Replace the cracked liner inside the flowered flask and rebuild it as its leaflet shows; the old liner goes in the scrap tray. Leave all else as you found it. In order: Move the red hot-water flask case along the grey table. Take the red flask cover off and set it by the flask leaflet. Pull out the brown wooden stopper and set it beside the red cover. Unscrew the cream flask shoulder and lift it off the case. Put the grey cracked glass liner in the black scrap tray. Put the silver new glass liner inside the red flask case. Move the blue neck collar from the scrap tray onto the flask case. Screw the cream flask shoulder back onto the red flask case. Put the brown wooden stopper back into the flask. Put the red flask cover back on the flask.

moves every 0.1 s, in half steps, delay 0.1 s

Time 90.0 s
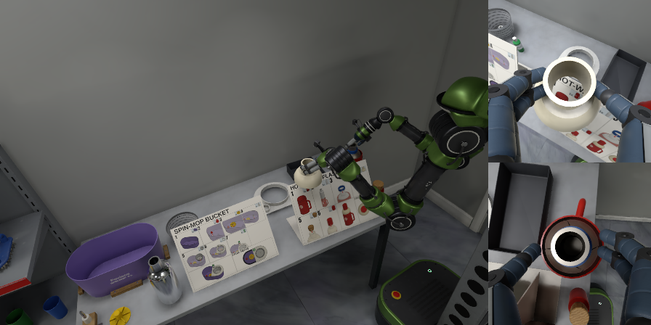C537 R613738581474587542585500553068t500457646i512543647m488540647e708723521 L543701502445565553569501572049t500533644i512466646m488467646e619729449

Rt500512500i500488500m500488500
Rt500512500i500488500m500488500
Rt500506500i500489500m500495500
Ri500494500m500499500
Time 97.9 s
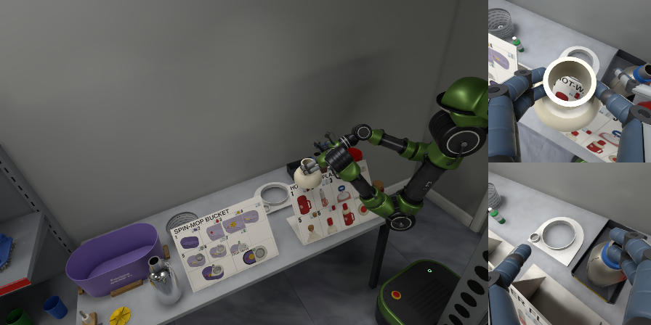C537 R558722547430556544552500585096t500442645i512556647m488556647e687713513 L543701502445565552569501572049t500533644i512467646m488467646e619729449

B495523505
B492535507
B489545509
B487552510
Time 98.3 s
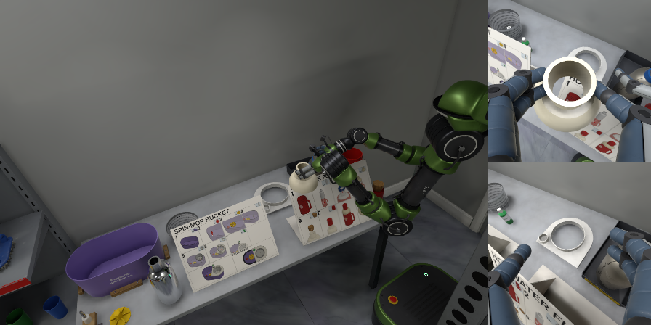C537 R549722538429556542551500586096t500443645i512556647m488556647e679714507 L535700492444565551568501573049t500533644i512467646m488467646e612729442

B487555511
B487555511
B488551511
B489545510
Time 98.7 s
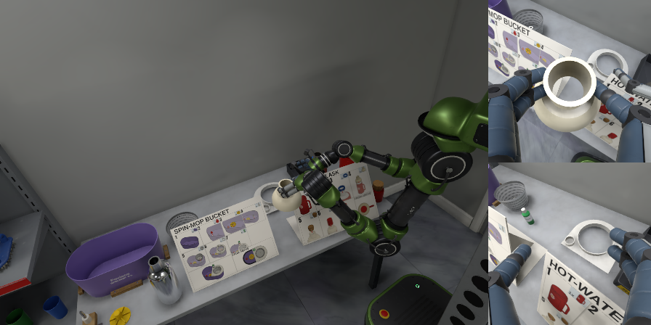C537 R528722515428556540548499588096t500443645i512556647m488556647e660714491 L515701469442565550566500575049t500533644i512467646m488467646e595729423

B491536508
B494526505
B497514503
B500506502
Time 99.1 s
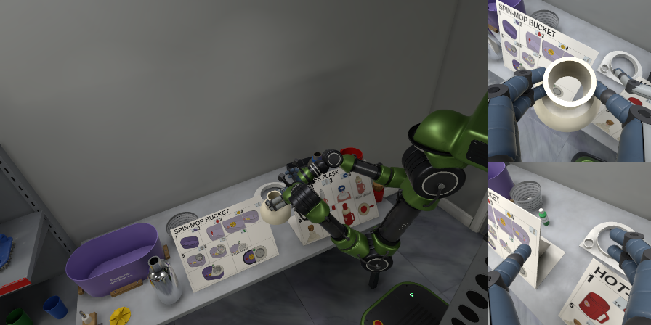C537 R515722501427556539546499589096t500443645i512556647m488556647e647714478 L504701455441565549564500577049t500533644i512467646m488467646e583729409

B502506502
B504513503
B506522506
B508530508
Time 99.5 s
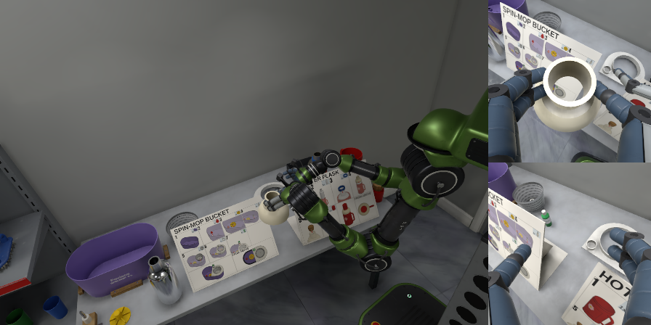C537 R511722500426556538545500589096t500443645i512556647m488556647e641713476 L500700454440564548563501577049t500533644i512467646m488467646e578729406

B510536510
B511542511
B512547513
B514551514
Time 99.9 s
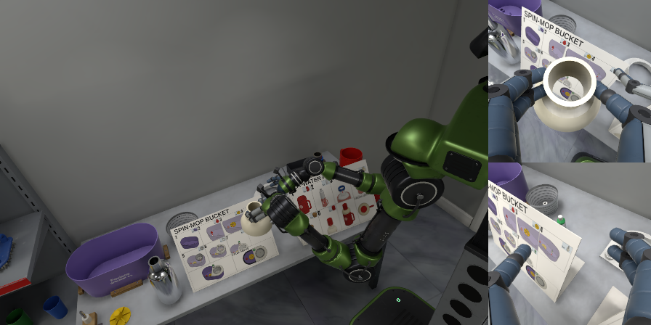C537 R490722488425556535542500591096t500443645i512556647m488556647e621713469 L480701441439565546561501580049t500533644i512467646m488467646e561729397

B515555515
B516559516
Lt500467490i500530489m500529490 B516561517
B517562517
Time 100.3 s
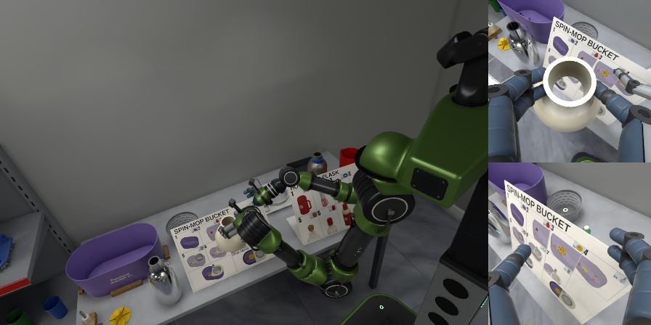C537 R462722471424556532538500592096t500443645i512556647m488556647e595713459 L455701425437565543557501582049t500534645i512467646m488467646e538729385

B517563517
B517563517
B516562517
B515560516
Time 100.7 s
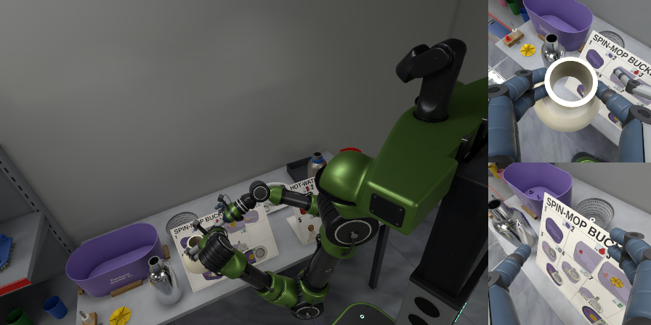C537 R437722455422556528534500594096t500443645i512556647m488556647e573714450 L432701408435565540553501585049t500535645i512468646m488469646e519729373

Lt500464488i500528490m500527491 B515557515
B514553514
B513548514
B512543512
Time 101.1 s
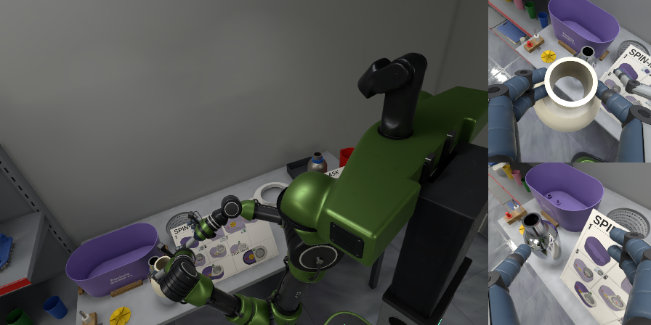C537 R412722436421556525530499595096t500443645i512556647m488556647e548714438 L409701389434565537549501587049t500535645i512468646m488468646e498729358

B510537510
B508531508
B507524507
B505517505
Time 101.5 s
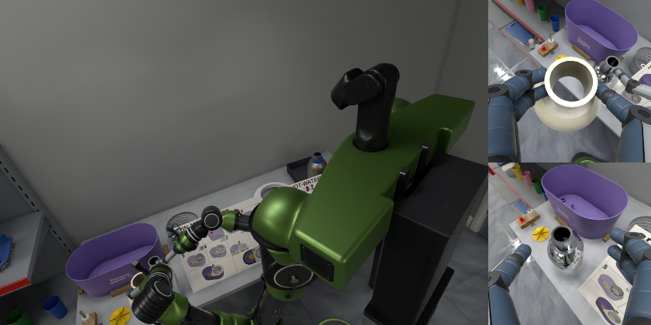C537 R397722424420556523527499596096t500443645i512556647m488556647e532714429 L395701377432565535547501588049t500535645i512468646m488468646e484729348

B503510503
hold
hold
hold
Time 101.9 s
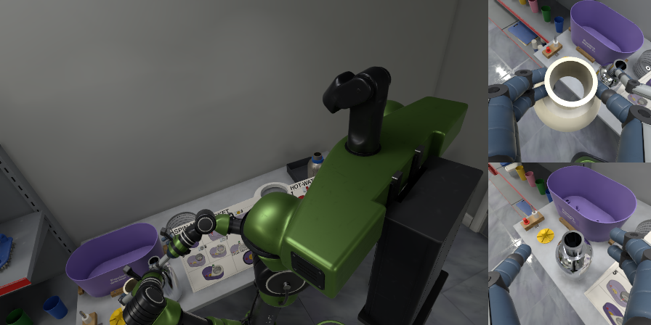C537 R393722421420556522526499596096t500443645i512556647m488556647e526714426 L392701374432565535546501589049t500535645i512468646m488468646e479729345

hold
hold
R497516500t500503500i500498500m500498500
R493536502t500505500i500496500m500496500 L503498500
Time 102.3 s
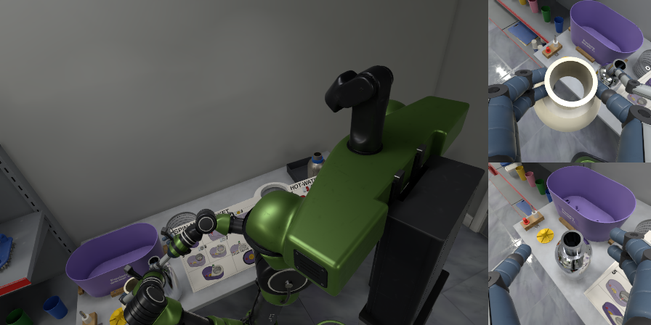C537 R393723421420556522526499597096t500443645i512556647m488555647e526714426 L392701374432565535546501589049t500535645i512468646m488468646e479729345

R487564507t500505500i500496500
R478582508t500505500i500496500m500495500
R466582511t500505500i500496500m500495500
R456570514t500505500i500496500
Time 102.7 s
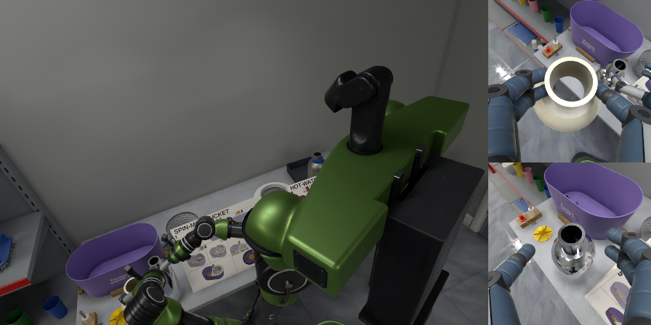C537 R389735423420556522526499597085t500449645i512551647m488550647e525712426 L392701374432565535546501589049t500535645i512468646m488468646e479729345

R455550513t500505500i500495500m500495500
R463536512t500505500i500495500m500495500
R478518508t500505500i500495500m500495500
Rt500505500i500495500m500495500
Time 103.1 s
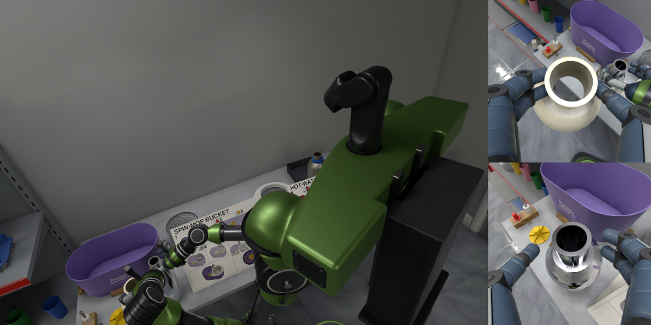C537 R383742425420556522526499596075t500454645i512546647m488545647e519708427 L392701374432565535546501589049t500535645i512468646m488468646e479729345

Rt500505500i500495500m500495500
R503498500t500505500i500495500m500495500
Rt500505500i500495500m500495500
Rt500505500i500495500m500495500
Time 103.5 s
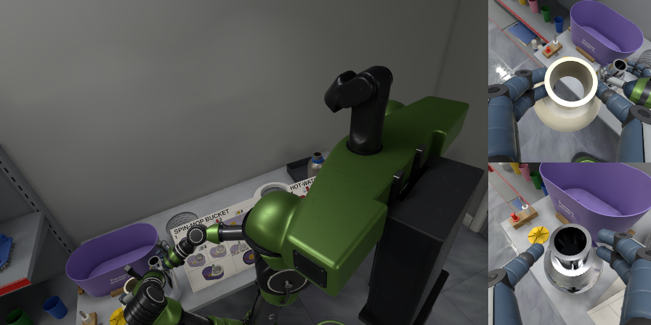C537 R382743425420556522526500596062t500461645i512540647m488539647e518706427 L392701374432565535546501589049t500535645i512468646m488468646e479729345

Rt500505500i500495500m500495500
Rt500505500i500495500m500495500
Rt500505500i500495500m500495500
Rt500505500i500495500m500495500
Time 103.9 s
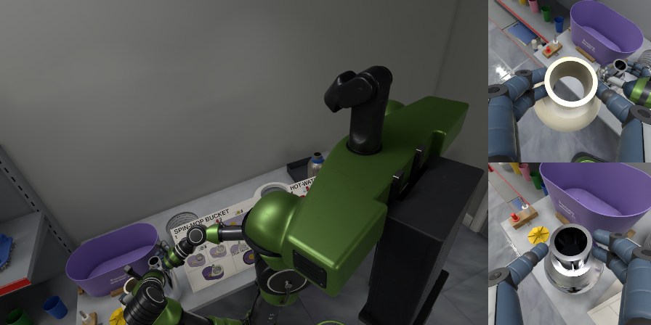C537 R382743425420556522526500596053t500466645i512536647m488535647e518706427 L392701374432565535546501589049t500535645i512468646m488468646e479729345

Rt500505500i500495500m500495500
Rt500505500i500495500m500495500
Rt500505500i500495500m500499500
Rt500501500i500498500
Rt500512496i500490497m500489497
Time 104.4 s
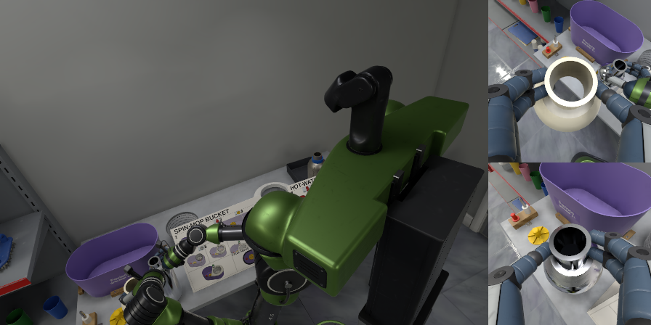C537 R382743425420556522526500596040t500472645i512530647m488530646e518706427 L392701374432565535546501589049t500535645i512468646m488468646e479729345

Rt500525490i500480494m500478494
Rt500534484i500472490m500471490
hold
R504484498i500472490m500471490
R504462498t500531486
R504428498499500502500
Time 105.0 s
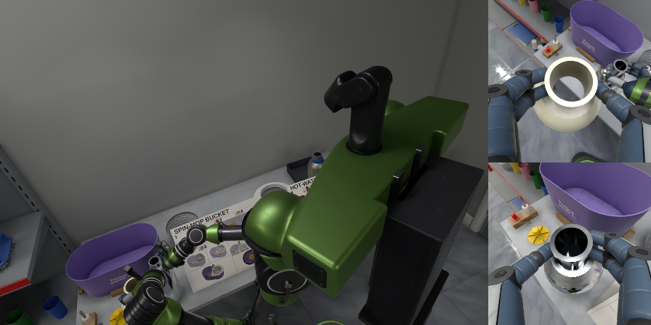C537 R382741425420556522526499596038t500474644i512529646m488530646e518706427 L392701374432565535546501589049t500535645i512468646m488468646e479729345

R508396499
R514374495499502502500
R521362493500504500500
R524360488500506500500
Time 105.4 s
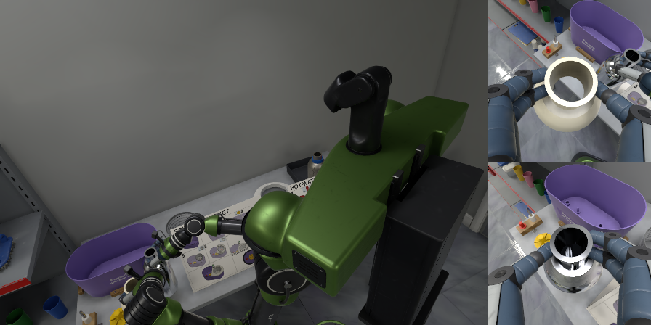C537 R383726424420556522527500596038t500474644i512529646m488529646e518707427 L392701374432565535546501589049t500535645i512468646m488468646e479729345

R527360488500508500500
R527360488500508500500
R527360488500508500500
R527360488
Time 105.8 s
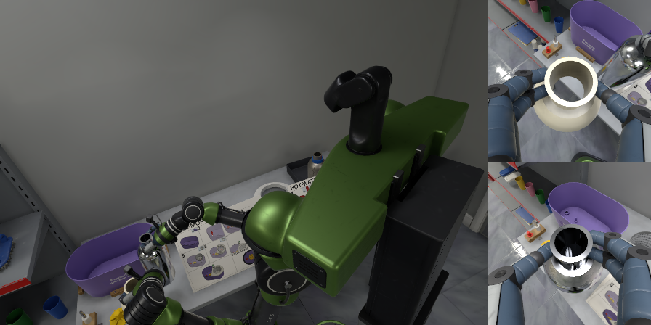C537 R387700422421556525531500595038t500474644i512529646m488529646e515704425 L392701374432565535546501589049t500535645i512468646m488468646e479729345

R527362488501506498500
R532362495503506500500
R542368505500508500500
R558386527500508500500
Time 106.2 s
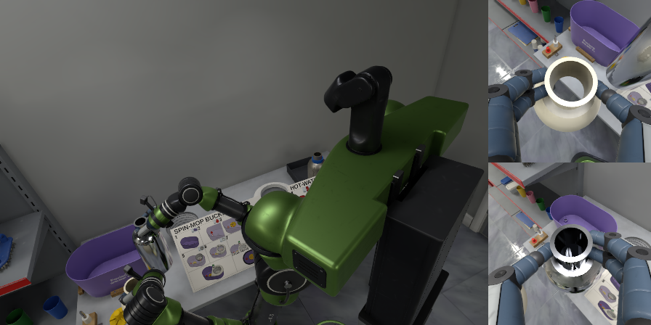C537 R391680421422557528533499594038t500474644i512529646m488529646e511699424 L392701374432565535546501589049t500535645i512468646m488468646e479729345

R576414556500508500500
R587448580501508498500
R592474597501508498500
R593490602500508500500
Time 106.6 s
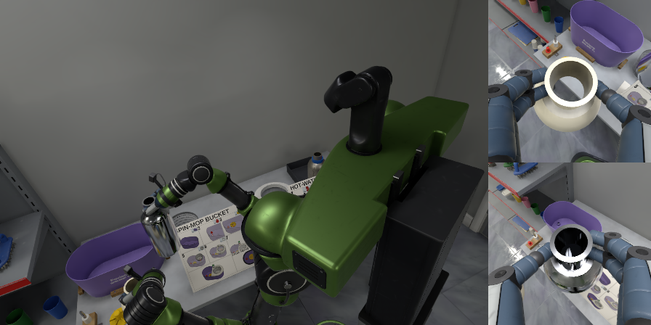C537 R404666432424557532538499592038t500474644i512529646m488529646e511699429 L392701374432565535546501589049t500535645i512468646m488468646e479729345

R594496604500506500500
R594498604500506500500
R596498605501506498500
R594500604501508498500
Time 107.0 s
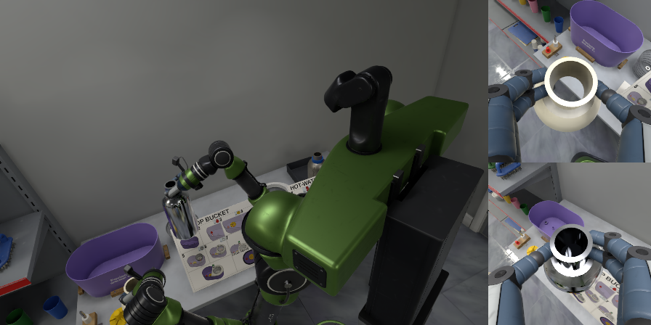C537 R420666450425557534541499591038t500474644i512529646m488529646e517705438 L392701374432565535546501589049t500535645i512468646m488468646e479729345

R594500604 Li500528491
R585500593501506498500
R569498574
R548498550500504500500
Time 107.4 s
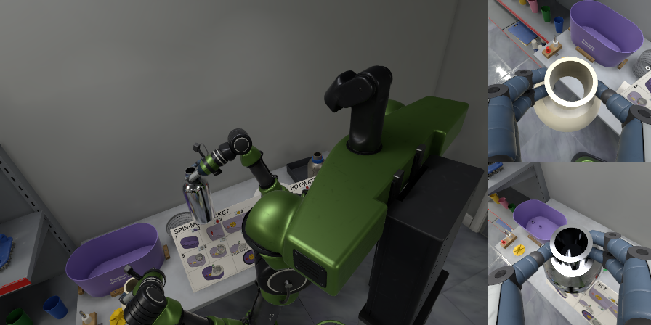C537 R434666466427557537544499590038t500474644i512529646m488529646e523708447 L392701374432565535546501589049t500535645i512468646m488468646e479729345

R528498526
hold
hold
hold
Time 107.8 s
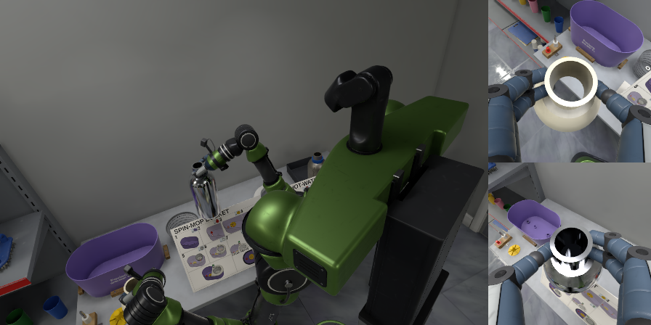C537 R437666469427557538545499589038t500474644i512529646m488529646e525709448 L392701374432565535546501589049t500535645i512468646m488468646e479729345

hold
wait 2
B499498499
B498492498
B496484496
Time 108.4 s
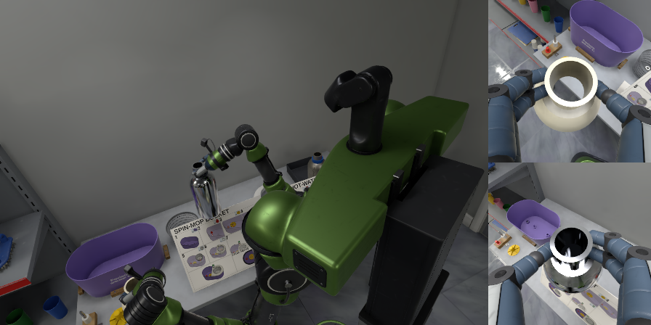C537 R437666470427557538546499589038t500474644i512529646m488529646e525709449 L392701375432565535546501589049t500535645i512468646m488468646e479729345

B493475493
B490467490
B488459489
B486452487
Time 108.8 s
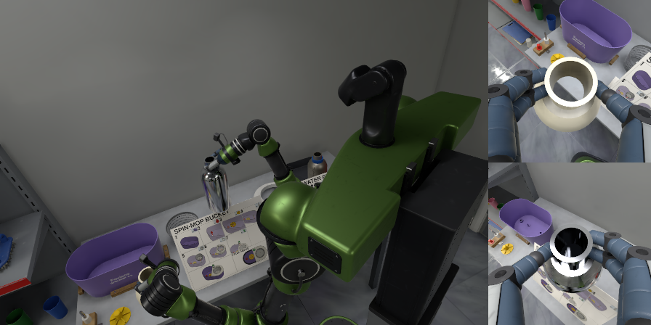C537 R450666478428557540548499588038t500474644i512529646m488529646e536709454 L403701384433565536548501588049t500535645i512468646m488468646e488729351

B484446485
B483442483
B481438482
B480435482
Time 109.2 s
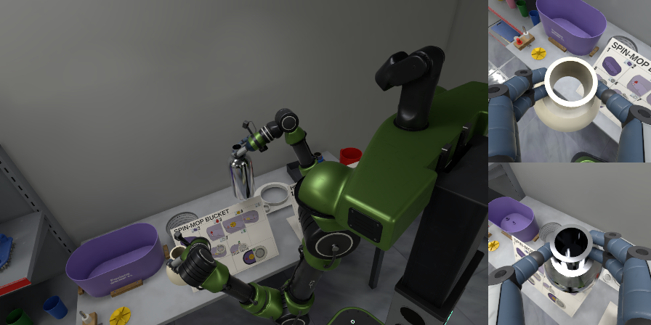C537 R481666497430557543552499585038t500474644i512529646m488529646e567709470 L429701406435565540553501585049t500535645i512468646m488468646e514729370

B480433481
B480432480
Rt500530487i500471490 B480432481
B480434482
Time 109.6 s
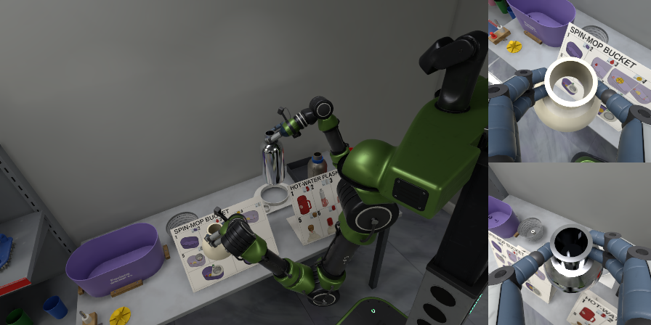C537 R511666513433557547556499583038t500474644i512529646m488529646e591709480 L454701425437565543557501582049t500535645i512468646m488468646e534729382

B481437482
B482440482
B484445484
B485451486
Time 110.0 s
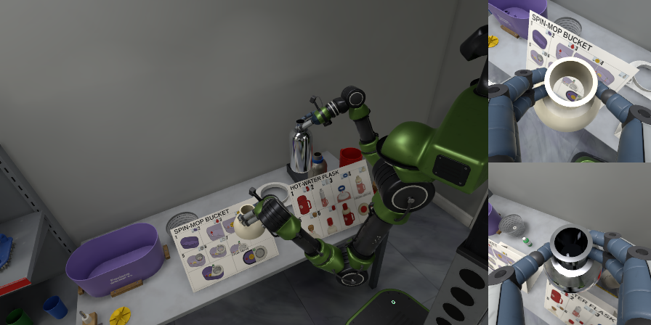C537 R543666529435557550561499579038t500474644i512529646m488529646e622709491 L482701443439565546561501579049t500535645i512468646m488468646e559729397

B487457488
B490464490
B492472492
B494481495
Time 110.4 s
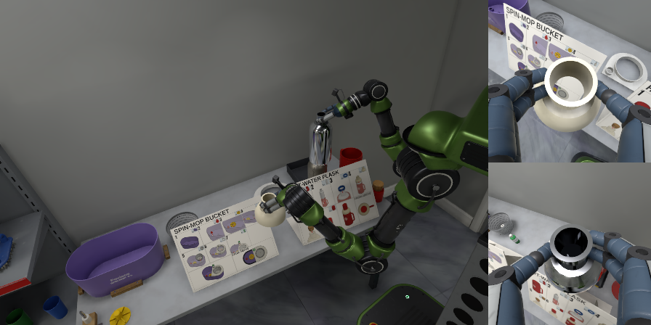C537 R565666538437557552563499577038t500474644i512529646m488529646e644709498 L501700455441565548564501577049t500535645i512468646m488468646e578729406

B497489497
B500494498
B503488498
B506475496
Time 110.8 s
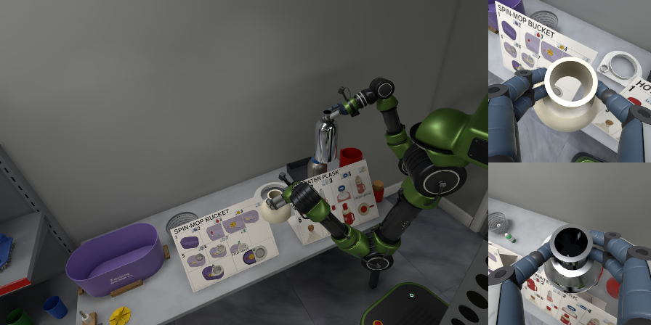C537 R570666541438557553564499577038t500474644i512529646m488529646e652709501 L505701458442565549565500576049t500535645i512468646m488468646e584729410

B509461493
B511451490
B512443488
B513439488
